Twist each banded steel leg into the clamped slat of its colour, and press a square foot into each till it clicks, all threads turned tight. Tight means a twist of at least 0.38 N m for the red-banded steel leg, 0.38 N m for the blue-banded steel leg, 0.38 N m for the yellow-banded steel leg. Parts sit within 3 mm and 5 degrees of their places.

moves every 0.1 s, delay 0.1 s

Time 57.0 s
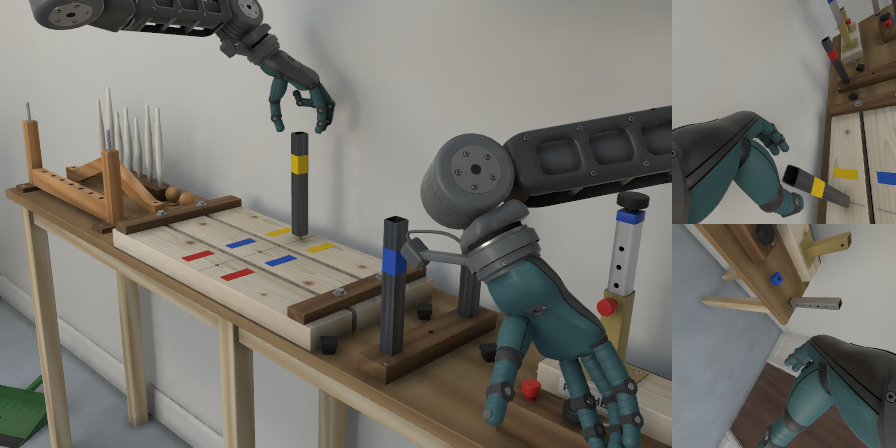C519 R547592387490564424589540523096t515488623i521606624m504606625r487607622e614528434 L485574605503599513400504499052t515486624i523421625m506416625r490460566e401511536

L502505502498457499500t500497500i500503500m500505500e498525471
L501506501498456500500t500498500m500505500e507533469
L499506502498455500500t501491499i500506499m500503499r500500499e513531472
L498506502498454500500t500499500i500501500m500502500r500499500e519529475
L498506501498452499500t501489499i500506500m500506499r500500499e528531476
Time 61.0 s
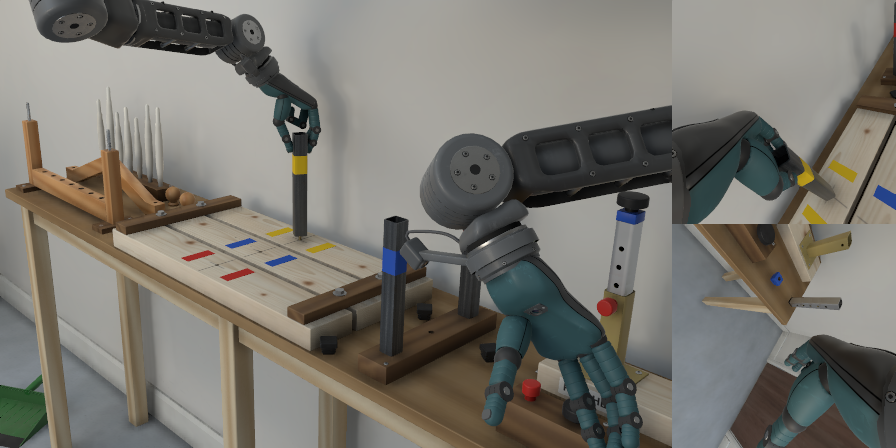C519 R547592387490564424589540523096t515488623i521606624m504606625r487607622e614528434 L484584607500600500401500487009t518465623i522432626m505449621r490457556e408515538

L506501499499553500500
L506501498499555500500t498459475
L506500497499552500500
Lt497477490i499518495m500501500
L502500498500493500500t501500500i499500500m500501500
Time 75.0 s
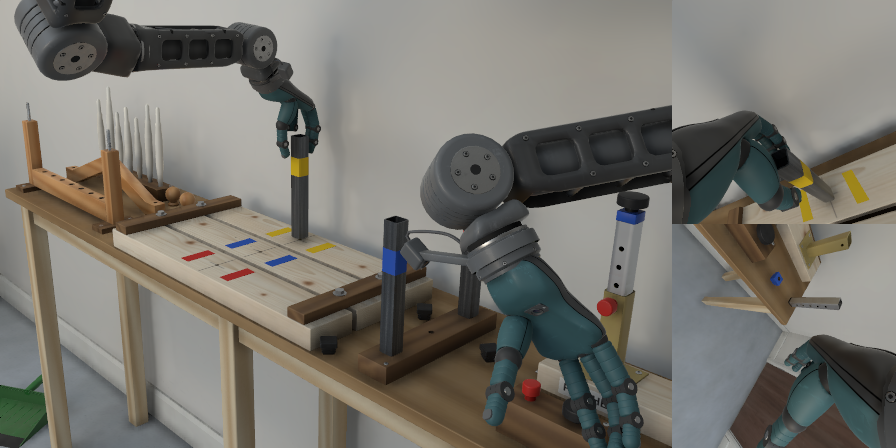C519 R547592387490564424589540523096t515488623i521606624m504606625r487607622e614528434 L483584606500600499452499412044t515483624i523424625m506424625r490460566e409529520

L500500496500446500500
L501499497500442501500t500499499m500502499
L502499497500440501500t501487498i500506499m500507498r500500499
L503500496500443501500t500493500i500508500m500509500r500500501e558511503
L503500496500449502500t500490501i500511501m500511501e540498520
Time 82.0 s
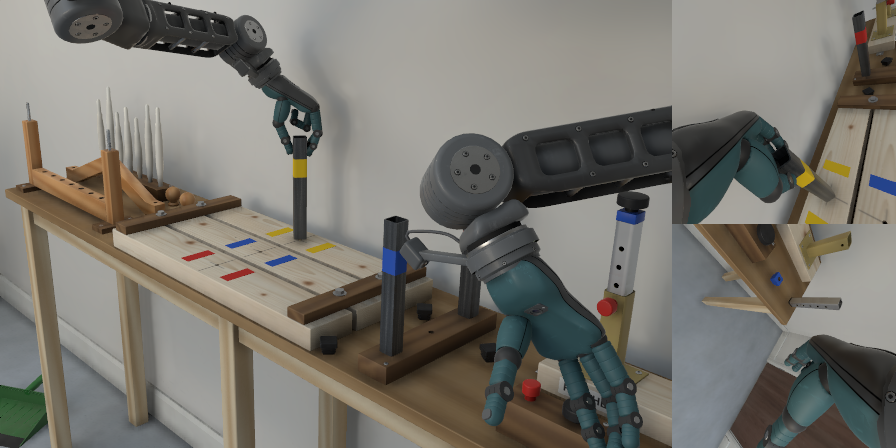C519 R547592387490564424589540523096t515488623i521606624m504606625r487607622e614528434 L484585607500600500401500511012t516467623i523433625m505446621r490458556e414516541

L505501498499557500500
L505500497499553500500t500464481i496525490
L502499498500524500500t500483494i496511497m500501500
L500500499500485501500t503501500i498499500m500499500r500501500e483502494
L499501500500458501500t503503500i500497500m500497500
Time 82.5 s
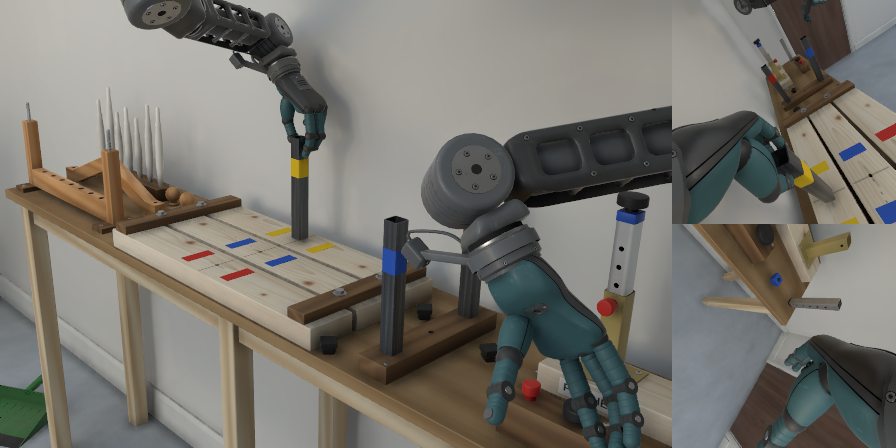C519 R547592387490564424589540523096t515488623i521606624m504606625r487607622e614528434 L486585607500600500419500559012t513467623i524433625m505446622r490457556e428512550

L497501500500446501500t504505500i500495500m500495500
L496500499501445500500t503515501i500486500m500483502r500501503
L496500499501449499500t502516501i499486500m501482503r500501505
L498500499501453499500t501515501i499490500m501484502r500501505e472509471
L499500498501456499500t500505501i499501500m501493501r500501506e488522465
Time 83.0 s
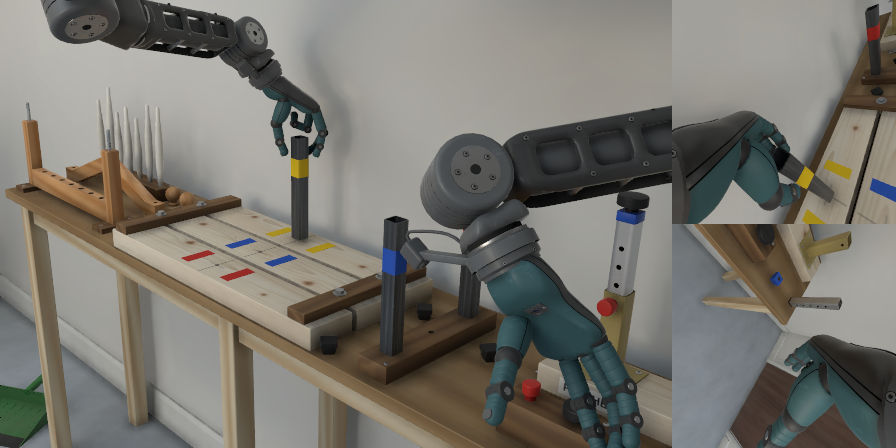C519 R547592387490564424589540523096t515488623i521606624m504606625r487607622e614528434 L484585607499600499405499469047t516484624i524417625m506427624r490459560e406517535

L499500498500457499500t499499501i500507500r500501505e499528463
L498500498500456500500r500501504
L498500499501455501500t499497500
L499500498501454501500r500500501
L500500497500450501500
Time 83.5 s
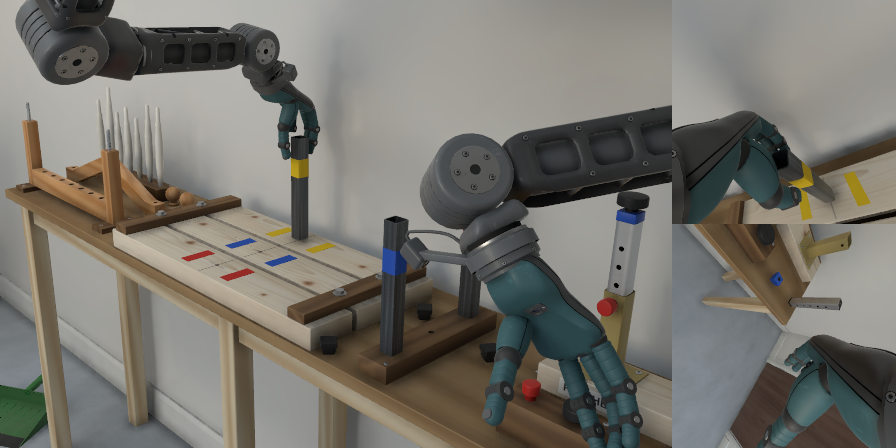C519 R547592387490564424589540523096t515488623i521606624m504606625r487607622e614528434 L483585606500600500457500410043t515483624i524424625m506424625r490460565e410531518

L500500497500444501500t500498500i500502500m500501500
L501500497500440501500t500494499i500503500m500502500
L502500496500439501500t500499500i500501500m500500501
L503500496500445502500t500489500i500512500m500511500e553506509
L503500496500452502500t500490500m500511500e535495523
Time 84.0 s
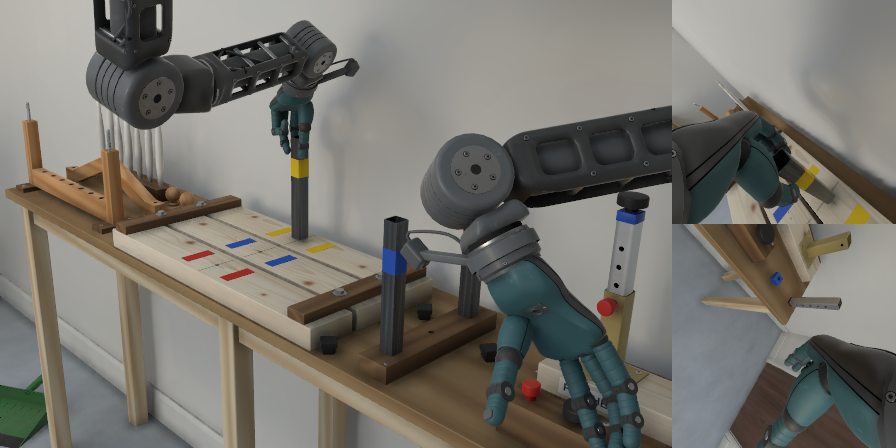C519 R547592387490564424589540523096t515488623i521606624m504606625r487607622e614528434 L484585604502600500557499418036t515478624i524427625m506427625r490460566e438542513

L501499499500468502500t500489500i500512500m500512500e521494520
L501499499500486501500t500498499i499502499m500501499
Lt502482494i498509497m500508496r500500498
Lt505466483i497519492m499515491r500500497
L501500500499501500500t506460478i497525490m499519490
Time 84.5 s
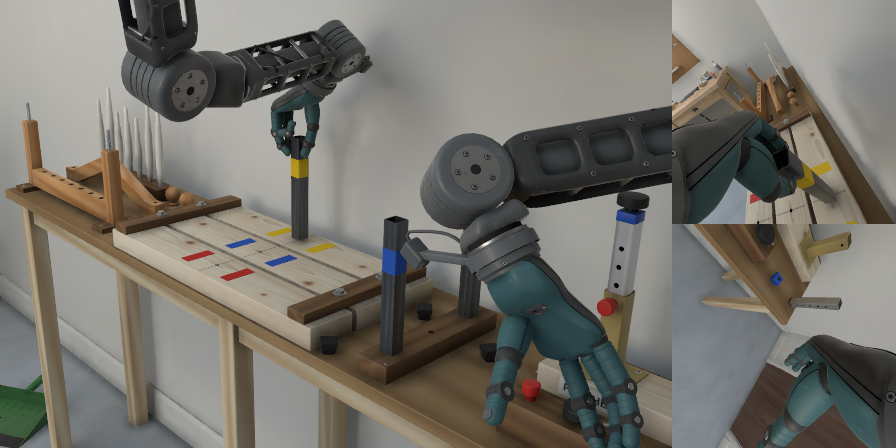C519 R547592387490564424589540523096t515488623i521606624m504606625r487607622e614528434 L484585604500600501579500438015t515467623i524434626m506440622r490460564e444540518

L500500501499512500500t505469484i497522491m500509496r500500497
L498500503500529500500t505467483i495528489m500503500r500500497
L498500505500544499500t504462479i493530487m500500502
L498501506499555499500t504459476i493532486m500501501r500500497e440487500
L500501506500560499500i489530487m500502500e437479507
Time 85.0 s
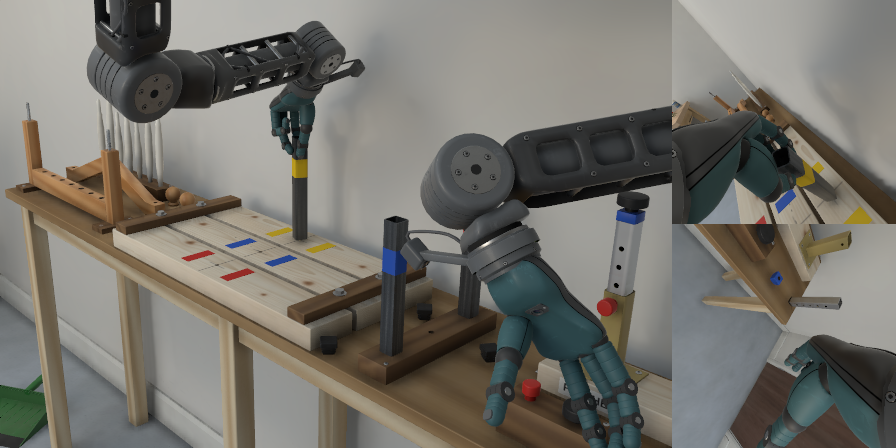C519 R547592387490564424589540523096t515488623i521606624m504606625r487607622e614528434 L483585604500600499532499405009t515466622i529435625m505448620r490460560e426538516

L500501505500561499500r500499497e442472513
L501501505500558499500i494532486m500500501
L502502506500553499500
L503502505500549499500i495533485m501498501r500499499
L503501504500545499500
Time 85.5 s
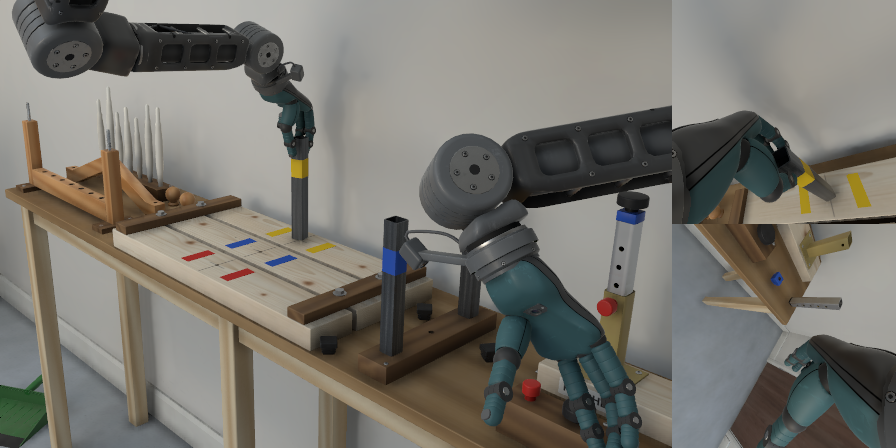C519 R547592387490564424589541523096t515488623i521606624m504606625r487607622e614528434 L483585606499600500438499422010t518466623i525433626m505450620r490459557e404523526

L504501503499542499500
L504501503499540499500t503459476r500499499
L505501502500541499500
L505501501500542500500t502459476m500498502
L506501500500545500500
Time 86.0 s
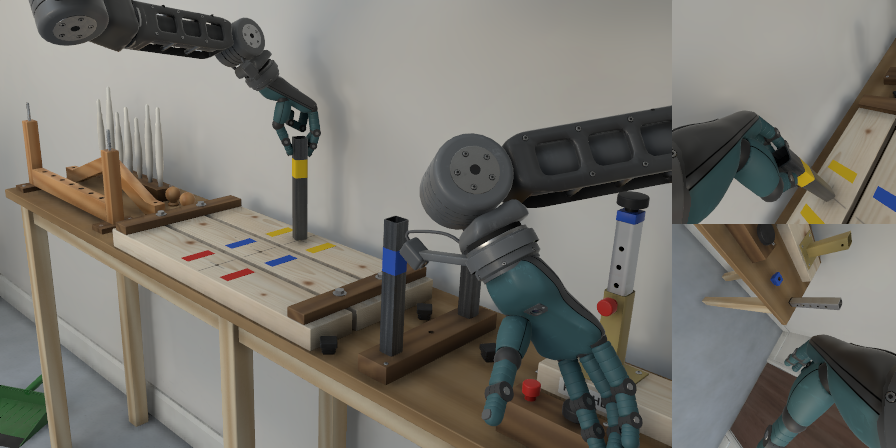C519 R547592387490564424589540523096t515488623i521606624m504606625r487607622e614528434 L484585607499600500401499484010t518466623i525432626m506449620r490457556e408516537

L506501499500552500500
L506501498500557500500
L506501497499556500500t501460476i495535484
L504500497499541500500t499472487i497524492
L502501497499505500500t500493498i499506499m500499500
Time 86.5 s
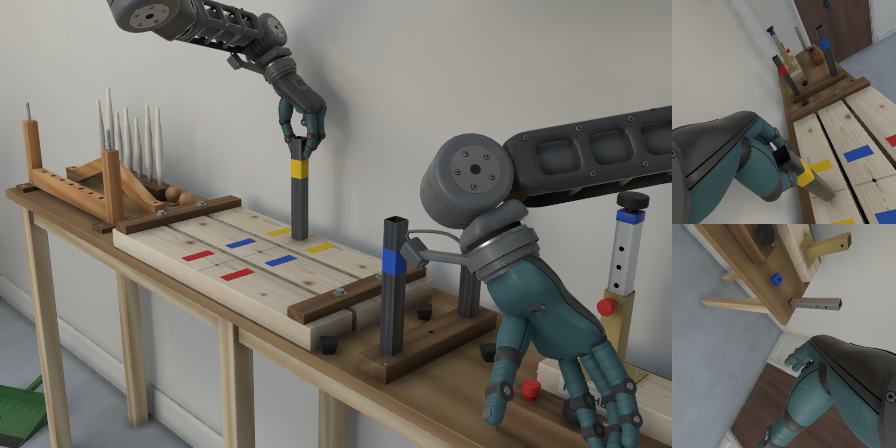C519 R547592387490564424589540523096t515488623i521606624m504606625r487607622e614528434 L486585607500600500425500566010t518466623i524432626m505449621r490457556e432512551

L500501498500471500500t500501500i500499500m500498500e468507486
L498502498500451500500t501503500i499496500m500496500
L497502499500444500500t502507500i499493500m500490501r500500501
L497501499501447500500t501516501i499486499m500478503r500501505
L497500498501452499500t499517501i500490499m501475503r500503506
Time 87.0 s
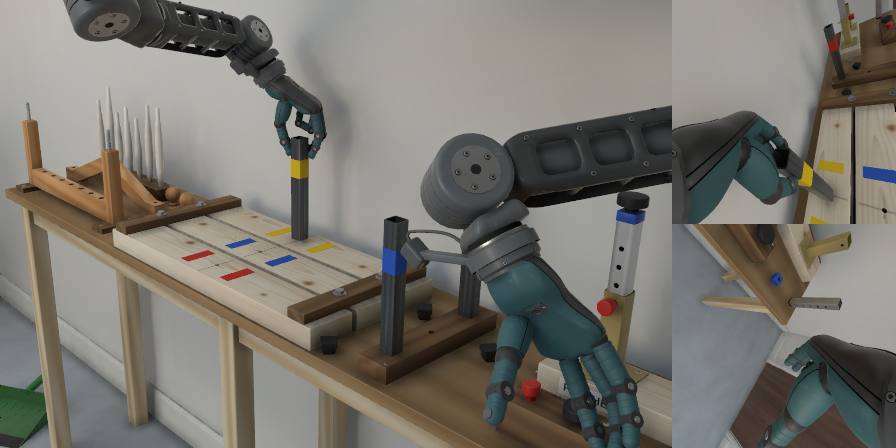C519 R547592387490564424589540523096t515488623i521606624m504606625r487607622e614528434 L484586607498600499400498494028t518474623i524424626m505437622r490457557e411516539

L499499498501455499500t498513501i500496500m501485503r500503507e479515468
L499499498500456499500t498503500i500504500m501496501r500501505e495528462
L500500497500456499500t499497500i500506500m500502501r500500504e503529464
L498500498501455500500t499496500
L498500498501454501500m500501500
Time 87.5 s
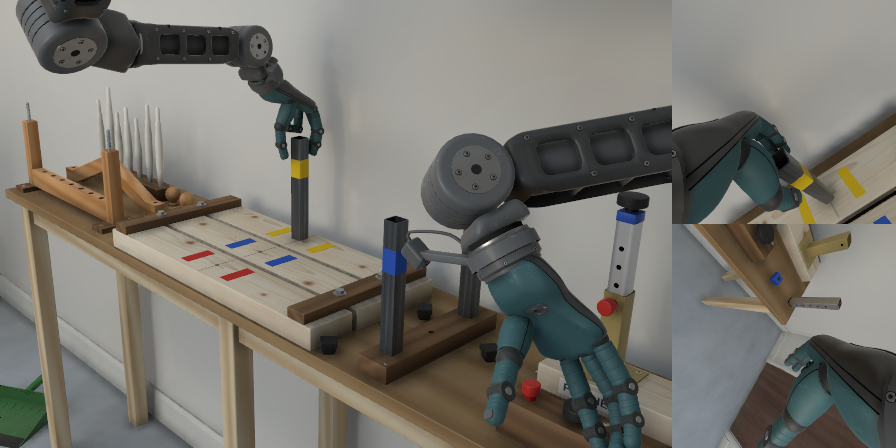C519 R547592387490564424589540523096t515488623i521606624m504606625r487607622e614528434 L483585606500600499437499423044t515483624i524424625m506424625r490460565e407527522

L500500497500451501500
L501500497500445500500
L501500497501441501500t500498500i500501500m500501500
L502500496500440501500t501488498i499506499m500506498r500500499
L503500495500443501500t500493500i500508500m500508500r500500501e555509506
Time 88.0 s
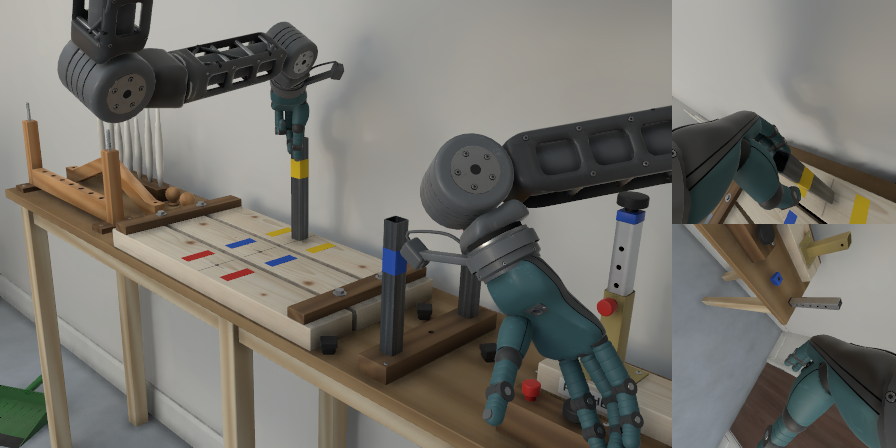C519 R547592387490564424589540523096t515488623i521606624m504606625r487607622e614528434 L483585605501600500532499405039t515480624i524426625m506426625r490460565e431541511

L503500496500449502500t500490500i500512500m500511500e536496524
L501499498500461502500t499492501i500499500m500510501r500500501e525492525
L501499499499479501500t500491501i500496500m500509501
Lt501491497i499506498m500504498r500500499
Lt504475489i498518495m499513492r500500497
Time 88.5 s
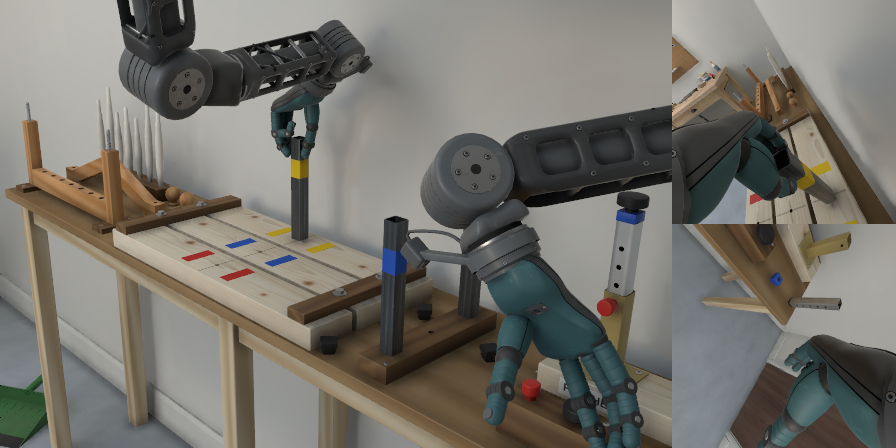C519 R547592387490564424589540523096t515488623i521606624m504606625r487607622e614528434 L484585604501600500578500438022t515469625i524430625m506435627r490460566e443540519

Lt505462478i497526491m499520487
L501500501500507500500t504465482i497521493m500514493r500500497
L499500503500522500500t504464481i497526491m500506499r500500497
L498500504500538500500t505462478i496530489m500501502r500500497
L498501506500551499500t504459475i496531487m500502501r500500497e443490499
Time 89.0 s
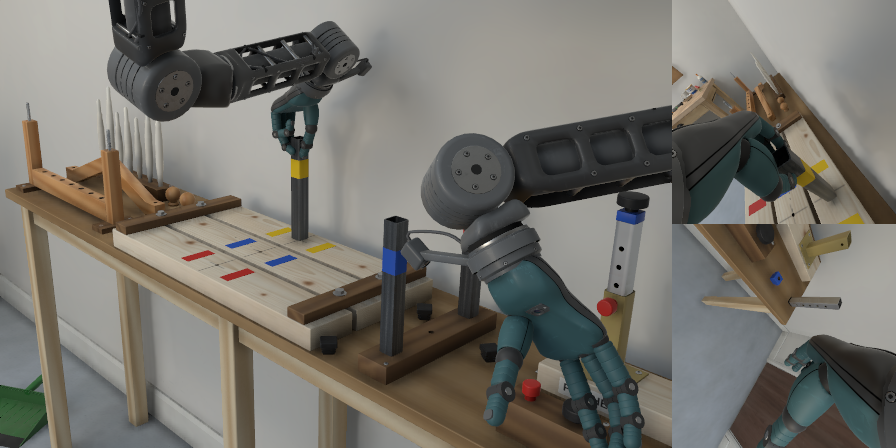C519 R547592387490564424589540523096t515488623i521606624m504606625r487607622e614528434 L483585603500600500558500418010t517466623i527433625m505449620r490460561e434539517

L499501506500559499500i493530487r500500497e436482504
L500501506499562499500e440474510
L501501506499560499500t508461476i492531487m500501500r500499497e450469517
L501501506500553499500t507460476i495532486m500499501e463467521
L502501505500548499500e475469524
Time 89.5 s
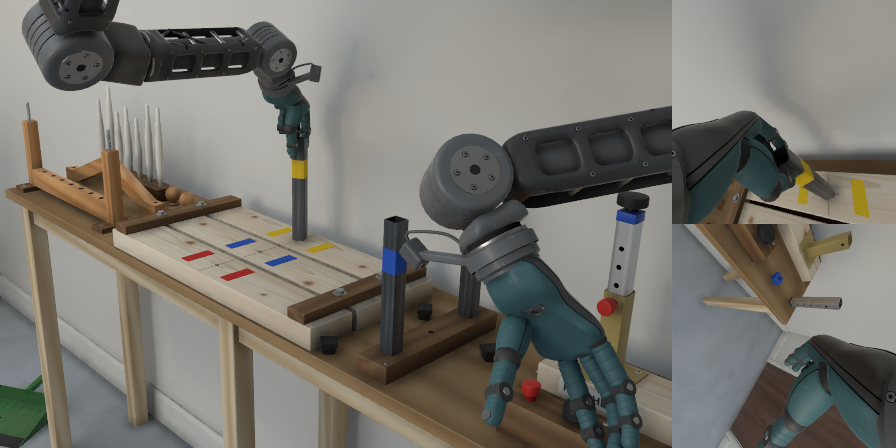C519 R547592387490564424589541523096t515488623i521606624m504606625r487607622e614528434 L482585605499600499459499409009t517465623i522432626m505450620r490459557e406526523

L504501505500544499500i497533486m501497502r500499499
L504501504500541499500
L505501503500540499500
L505501502499540499500t504460476r500499499
L506501501499540499500
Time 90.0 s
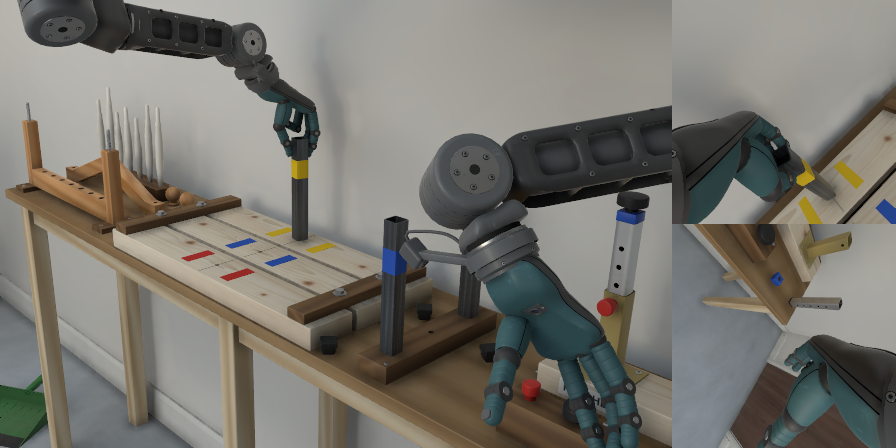C519 R547592387490564424589540523096t515488623i521606624m504606625r487607622e614528434 L483585607499600500408499461010t517465623i526432626m506449621r490458556e404516534

L506501500500541500500
L506501499500546500500i493534485
L507501498499554500500
L506501497499558500500
L506500496499555500500
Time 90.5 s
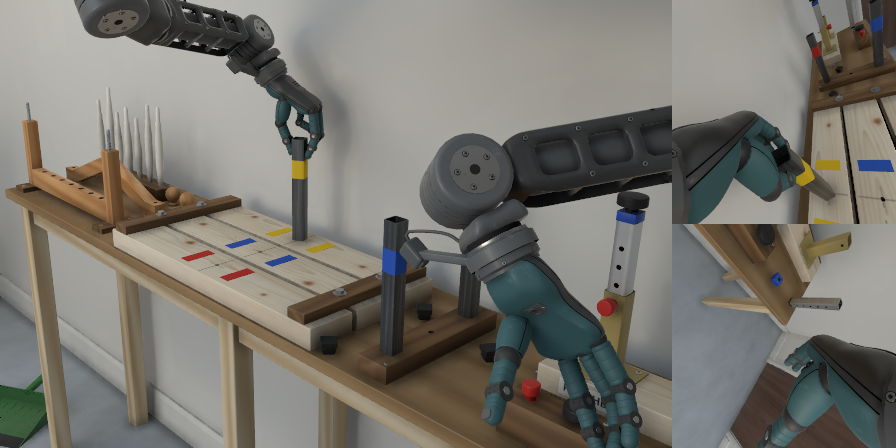C519 R547592387490564424589540523096t515488623i521606624m504606625r487607622e614528434 L485586608500600500411499546010t517465622i525432626m506448621r490457555e424513548

L504500496499534500500t501476490i496520494
L501500497499497500500t500498499i500502500m500499500
L499501497500466500500t500502500i500498500m500498500e460508483
L498501498501449500500t501503500i500496500m500496500
L496501498500444500500t502509500i500491499m500486501r500501502
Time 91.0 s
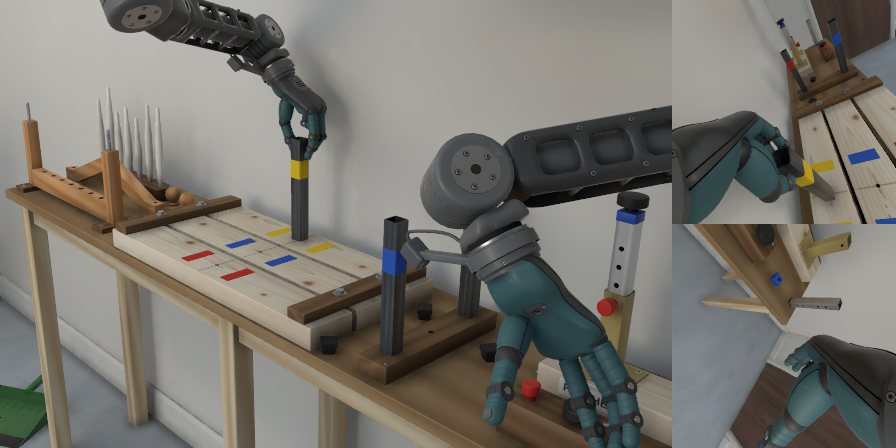C519 R547592387490564424589540523096t515488623i521606624m504606625r487607622e614528434 L485586608499600500405499531015t515468623i525430626m506446622r490457555e419514546

L496501498500447499500t501516501i499488500m500477503r500501505
L498500498500452499500t500517501i499494500m500475503r500501505e467506472
L499499498501454499500t499510501i499501500m501487502r500501505e482518467
L500499498501455499500t499502501m501498501r500501505e497531459
L499500497500455500500t499498500r500501505e509536458
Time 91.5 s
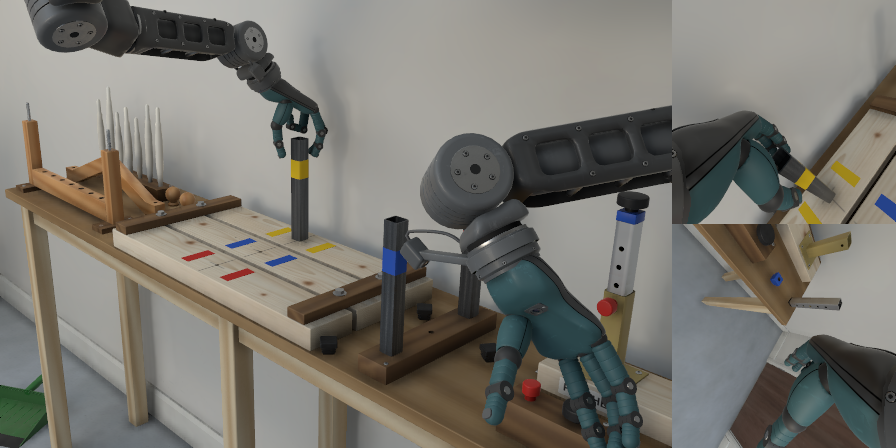C519 R547592387490564424589540523096t515488623i521606624m504606625r487607622e614528434 L484586607500600500417500445047t515485624i524423626m506422625r490459562e406522528

L498501498500453500500
L498500498501452501500t500498500i499500500
L499500497501449501500r500500501
L501500497500444501500i500502500m500501500
L502500496500440501500t500496500i500503500m500502500
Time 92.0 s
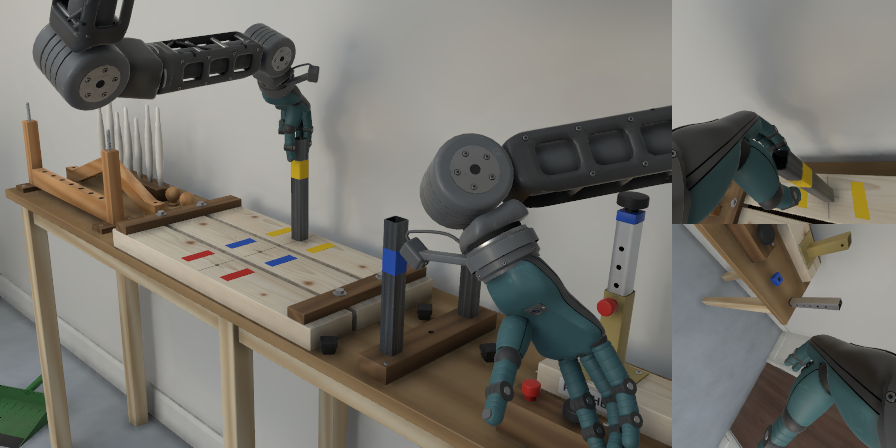C519 R547592387490564424589540523096t515488623i521606624m504606625r487607622e614528434 L483586605501600499494499400043t515482624i524424626m507424625r490460566e421538512

L502499496500439501500t501485497i499509498m499508498r500500498e561515496
L503499496500444501500t500489500i500511500m500511500r500501500e544501516
L503499498500451502500t500490500i500512500m500511500r500500501e529492529
L501499499500466502500t499494501i500497500m500510501r500500501
L501500498500485501500t501491497i499503498m500503498
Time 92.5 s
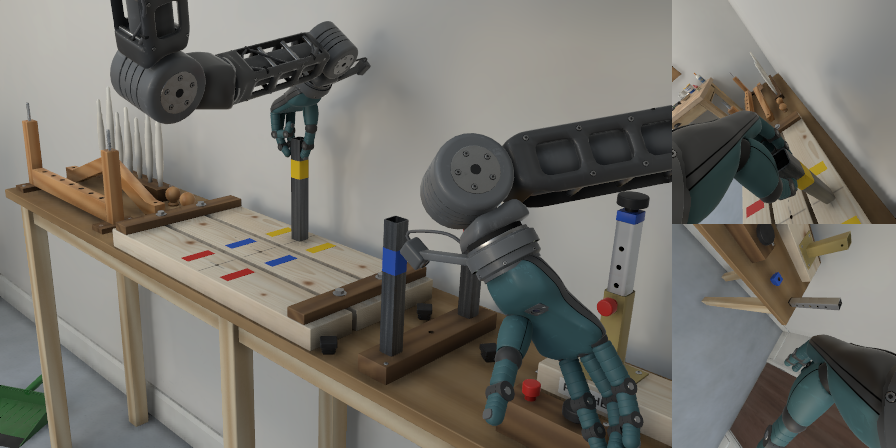C519 R547592387490564424589540523096t515488623i521606624m504606625r487607622e614528434 L483585604501600501576500435022t514472625i524434626m507434626r490460566e443540518

Lt504472488i498511495m499511493r500500497
Lt506461479i498522493m499519489
Lt504471486i498518494m499513494r500500497
L499499502500509500500t504468483i497522492m500505498r500500497e488499502
L498500504499524500500t505465480i496526490m500499501r500500497
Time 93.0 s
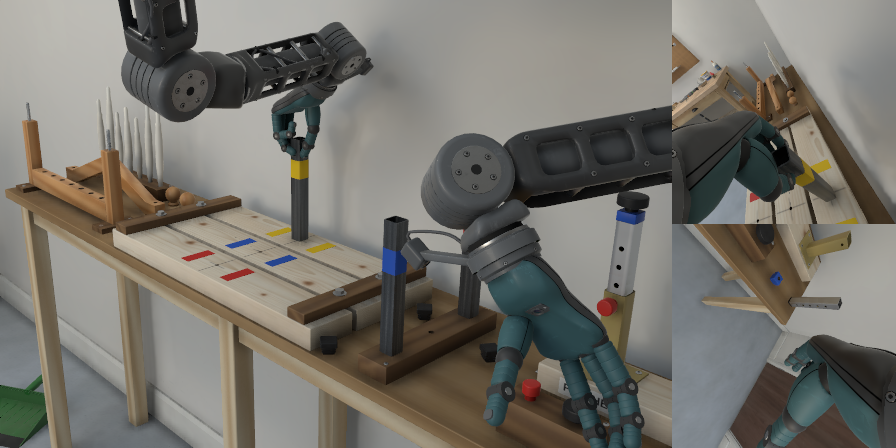C519 R547592387490564424589540523096t515488623i521606624m504606625r487607622e614528434 L484586603500600500576500435011t516465622i524432625m505447619r490460562e442540518

L497500505499539500500t505463478i496527489m500500501r500500497
L498500506500548499500m500499501r500500497
L498501507500553499500i497528489m500498502e443484503
L499501507500555499500t502463478r500499497e445477510
L500501507499555499500e452471516
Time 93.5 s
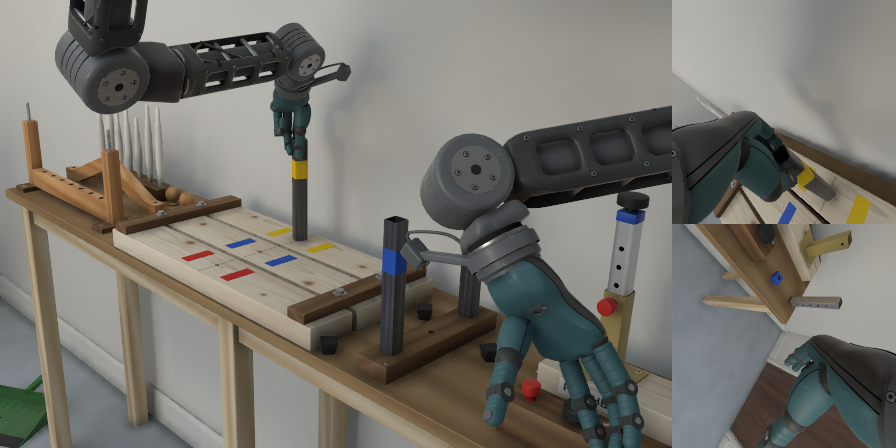C519 R547592387490564424589541523096t515488623i521606624m504606625r487607622e614528434 L483586604500600500502500400011t518465622i521431625m505448619r490459558e416534517

L502501507499555499500
L503502506500551499500m501496502r500499499
L504502505500546499500
L504501504499542499500
L505501504499540499500t500463478r499499499
